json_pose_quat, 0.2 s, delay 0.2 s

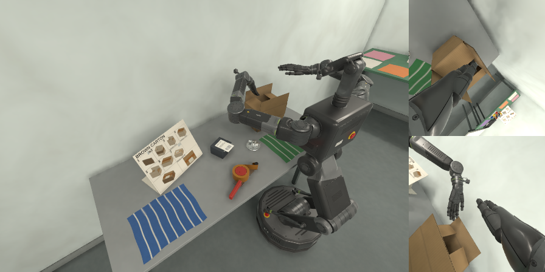R 426 -173 1215, 51 25 -82, 65 52 56, 30, tips 56 104 75, 27 143 97, 5 153 102, -17 145 97, -40 123 85. L 566 -44 1192, 2 -100 0, -21 0 98, 30, tips 56 -104 74, 27 -144 97, 4 -154 101, -18 -145 97, -40 -123 85. Base. Camera -389 914 1876, 67 -33 -67, -50 -86 -8
{"right": {"position": [0.426, -0.173, 1.215], "rotation": [0.180, 0.429, 0.853, 0.236], "gripper": 0.030, "thumb": [0.056, 0.104, 0.075], "index": [0.027, 0.143, 0.097], "middle": [0.005, 0.153, 0.102], "ring": [-0.017, 0.145, 0.097], "little": [-0.040, 0.123, 0.085]}, "left": {"position": [0.566, -0.044, 1.192], "rotation": [0.704, 0.702, -0.068, 0.081], "gripper": 0.030, "thumb": [0.056, -0.104, 0.074], "index": [0.027, -0.144, 0.097], "middle": [0.004, -0.154, 0.101], "ring": [-0.018, -0.145, 0.097], "little": [-0.040, -0.123, 0.085]}, "base": [0.000, 0.000, 0.000]}

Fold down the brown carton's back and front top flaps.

{"right": {"position": [0.362, -0.171, 1.166], "rotation": [0.025, 0.483, 0.861, 0.154], "thumb": [0.056, 0.103, 0.075], "index": [0.027, 0.143, 0.098], "ring": [-0.017, 0.145, 0.098]}, "left": {"little": [-0.040, -0.123, 0.086]}}
